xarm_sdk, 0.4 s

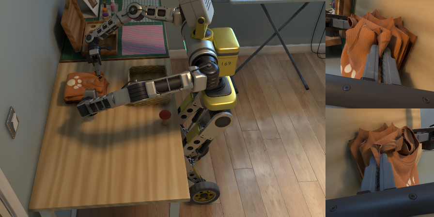R 544 -143 54, -13 88 -46, 1 46 89, 3. L 554 19 55, -14 -88 -45, 0 46 -89, 6. Base. Camera 355 1314 1271, -7 -69 -72, -99 10 0
right.set_servo_cartesian([544.2, -142.9, 53.7, 117.4, -3.6, -173.8])
right.set_gripper_position(25)
left.set_servo_cartesian([553.6, 19.2, 54.9, -117.1, -3.5, 172.8])
left.set_gripper_position(46)
base.move(0.0, 0.0, 0.0)

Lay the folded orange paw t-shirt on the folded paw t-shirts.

right.set_servo_cartesian([543.6, -142.1, 51.9, 117.7, -3.7, -173.4])
right.set_gripper_position(0)
left.set_servo_cartesian([551.5, 18.0, 51.9, -117.8, -3.6, 172.4])
left.set_gripper_position(8)
base.move(-0.2, 0.0, 0.0)
